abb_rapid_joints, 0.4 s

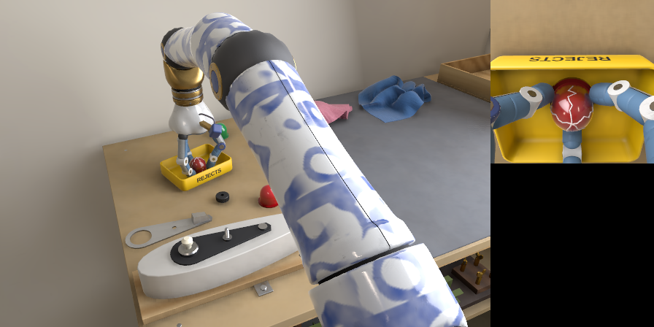R joints 0 57 1 47 -1 76 -75, 685 9 863, 0 0 -100, 24 97 0, 34, tips 0 -26 146, 22 13 146, -21 12 147. Torso joints 445. Base. Camera -39 167 1306, 80 -30 -52, -38 -92 -5
MoveAbsJ [-0.4,56.9,1.1,47.4,-1.0,75.6,-74.6], vmax, fine, tool0;
g_MoveTo 34.5;
Set_thumb [0.0,-26.3,146.1];
Set_index [22.2,12.8,146.2];
Set_middle [-20.7,11.8,146.6];
Set_torso [444.6];
Set_base [0.0,0.0,0.0];

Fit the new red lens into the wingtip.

MoveAbsJ [0.0,52.7,1.3,48.7,-1.1,78.4,-74.8], vmax, fine, tool0;
g_MoveTo 43.9;
Set_thumb [0.0,-31.0,146.2];
Set_index [26.4,15.4,146.2];
Set_middle [-26.8,15.4,146.6];
Set_base [0.1,-0.1,0.0];
